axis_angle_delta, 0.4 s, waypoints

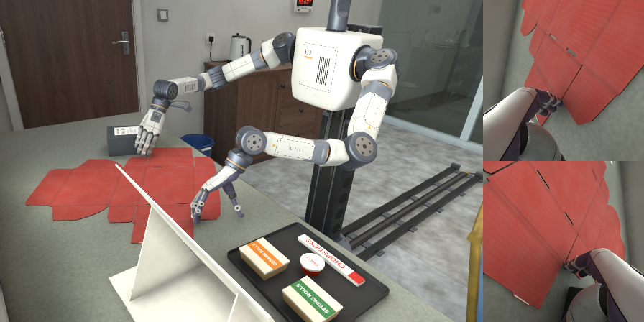R 663 -317 823, 23 -33 -92, 57 81 -15, 96, tips 15 -12 123, 21 102 125, 4 106 125, -13 107 122, -28 104 102. L 705 207 824, 11 39 -92, -80 58 15, 96, tips 15 12 123, 21 -107 123, 4 -106 125, -13 -107 122, -28 -104 102. Base. Camera 1162 823 1366, -58 -69 -44, -78 62 6

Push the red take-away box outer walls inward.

right position: -2.4 1.0 0.0; rotation: -0.78 0.42 0.47 0.2; thumb: 0.0 0.0 0.0; index: 0.1 0.7 -0.2
left position: -10.0 1.8 -0.1; rotation: 0.00 0.08 -1.00 6.8; thumb: 0.0 0.0 0.0; index: 0.1 0.1 0.0
base: 0.0 0.0 0.0
